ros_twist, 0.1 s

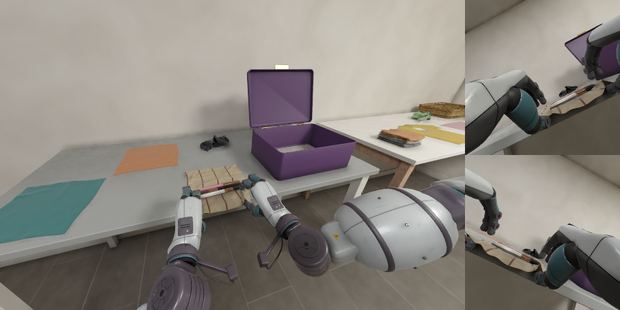R 695 -196 821, 81 16 -56, 57 1 82, 35, tips 22 30 153, 30 86 154, 6 85 155. L 687 -24 820, 82 -12 -56, -57 -1 -82, 32, tips 22 -33 152, 30 -83 154, 6 -87 154. Base. Head -16 28. Camera 278 -25 1215, 85 -24 -47, -28 -96 0

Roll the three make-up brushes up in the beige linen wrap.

right_twist: {linear: {x: -0.012, y: 0.001, z: 0.017}, angular: {x: 0.00, y: 0.00, z: 0.00}}
right_gripper: {position: 0.032}
right_thumb: {thumb_x: 0.001, thumb_y: -0.016, thumb_z: 0.000}
right_index: {index_x: 0.000, index_y: 0.016, index_z: 0.000}
right_middle: {middle_x: 0.000, middle_y: 0.016, middle_z: 0.000}
left_twist: {linear: {x: -0.006, y: 0.005, z: 0.024}, angular: {x: 0.00, y: 0.00, z: 0.00}}
left_gripper: {position: 0.030}
left_thumb: {thumb_x: 0.003, thumb_y: -0.042, thumb_z: 0.003}
left_index: {index_x: 0.000, index_y: 0.000, index_z: 0.000}
left_middle: {middle_x: 0.000, middle_y: 0.009, middle_z: 0.013}
cmd_vel: {linear: {x: 0.000, y: 0.000}, angular: {z: 0.00}}
head: {pan: 0.00, tilt: 0.00}
